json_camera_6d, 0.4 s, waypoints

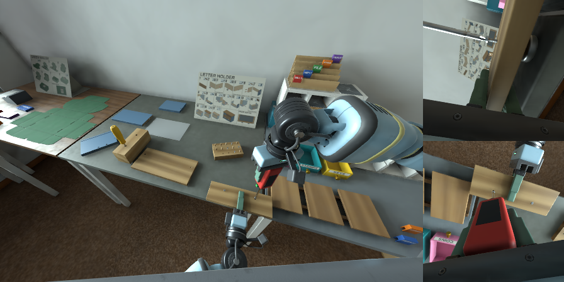R 167 106 431, 0 71 70, -97 17 -17, 42. L 117 219 562, 25 -69 68, 0 70 71, 16. Base. Head -3 45. Camera 1345, 0 -71 -70
{"right": {"position": [0.167, 0.106, 0.431], "rotation": [0.240, 0.682, -0.691, -0.971, 0.172, -0.167], "gripper": 0.042}, "left": {"position": [0.117, 0.219, 0.562], "rotation": [0.969, 0.173, -0.178, 0.005, 0.704, 0.710], "gripper": 0.016}, "base": [0.000, 0.000, 0.000], "head": [-0.052, 0.778]}

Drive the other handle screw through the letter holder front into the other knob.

{"right": {"position": [0.167, 0.110, 0.436], "rotation": [0.240, 0.682, -0.691, -0.971, 0.172, -0.167], "gripper": 0.032}, "left": {"position": [0.117, 0.219, 0.562], "rotation": [0.969, 0.173, -0.179, 0.005, 0.704, 0.710], "gripper": 0.000}, "base": [0.000, 0.000, 0.000], "head": [-0.052, 0.778]}
